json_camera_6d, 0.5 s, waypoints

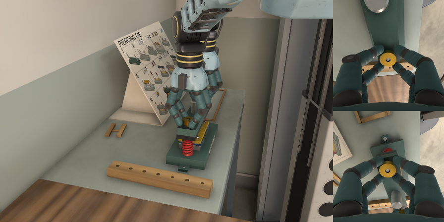R 104 -45 924, 0 92 40, 86 20 -46, 15, tips 19 -16 131, 19 15 131, -19 15 131, -19 -16 131. L 53 19 776, 1 92 40, 90 17 -40, 16, tips 19 16 131, 19 -16 131, -19 -16 131, -19 15 131. Base. Camera 1273, -1 -92 -40
{"right": {"position": [0.104, -0.045, 0.924], "rotation": [0.502, -0.350, 0.791, 0.865, 0.199, -0.461], "gripper": 0.015, "thumb": [0.019, -0.016, 0.131], "index": [0.019, 0.015, 0.131], "middle": [-0.019, 0.015, 0.131], "ring": [-0.019, -0.016, 0.131]}, "left": {"position": [0.053, 0.019, 0.776], "rotation": [0.434, -0.365, 0.823, 0.901, 0.165, -0.401], "gripper": 0.016, "thumb": [0.019, 0.016, 0.131], "index": [0.019, -0.016, 0.131], "middle": [-0.019, -0.016, 0.131], "ring": [-0.019, 0.015, 0.131]}, "base": [0.000, 0.000, 0.000]}

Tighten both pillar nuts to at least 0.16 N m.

{"right": {"position": [0.103, -0.045, 0.924], "rotation": [-0.676, -0.293, 0.676, 0.736, -0.273, 0.619], "gripper": 0.015, "thumb": [0.019, -0.016, 0.131], "index": [0.019, 0.016, 0.131], "middle": [-0.019, 0.015, 0.131], "ring": [-0.019, -0.016, 0.131]}, "left": {"position": [0.053, 0.019, 0.776], "rotation": [-0.768, -0.259, 0.586, 0.640, -0.313, 0.701], "gripper": 0.015, "thumb": [0.019, 0.016, 0.132], "index": [0.019, -0.016, 0.131], "middle": [-0.019, -0.016, 0.132], "ring": [-0.019, 0.016, 0.132]}, "base": [0.000, 0.000, 0.000]}
